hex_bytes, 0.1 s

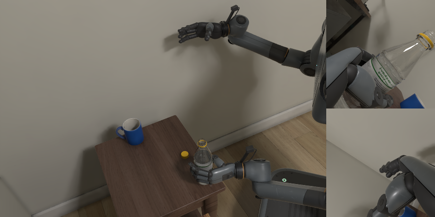R 45 603 1092, -56 -9 -82, -83 1 56, 96, tips 17 -13 122, 29 106 124, 6 107 125, -18 107 121. L 11 899 707, -76 0 65, 65 0 76, 45, tips 17 -11 124, 26 -77 125, 6 -69 125, -15 -69 121. Camera 987, -8 66 75, 99 13 0

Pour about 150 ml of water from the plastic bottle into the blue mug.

8008008008008008000008008008008008008008008008008008008008008008008008008008F9800800800800800800800814800800800800
